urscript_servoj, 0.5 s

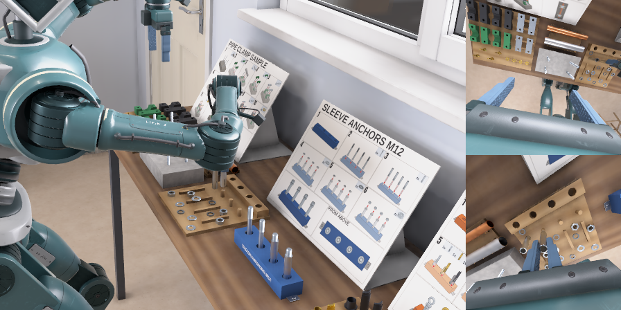R joints 78 19 -81 87 -102 95 -98, 479 -43 862, -1 -1 -100, -27 -96 1, 14. L joints 115 55 -87 106 -69 108 -125, 402 253 1089, 0 0 -100, 0 -100 0, 110. Torso joints 337. Base. Camera -84 -1330 1547, 38 82 -42, 92 -40 4
servoj([1.3556, 0.3235, -1.4093, 1.5126, -1.7786, 1.6584, -1.7079]) # right
rq_move(221) # right
servoj([2.0151, 0.9674, -1.5197, 1.8553, -1.1976, 1.8905, -2.1845]) # left
rq_move(0) # left
set_torso([0.337])
set_base([0.000, 0.000, 0.0000])

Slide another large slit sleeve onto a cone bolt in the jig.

servoj([1.4210, 0.5849, -1.3285, 1.6864, -1.6684, 1.7512, -1.7938]) # right
rq_move(255) # right
set_base([0.000, 0.000, 0.0001])
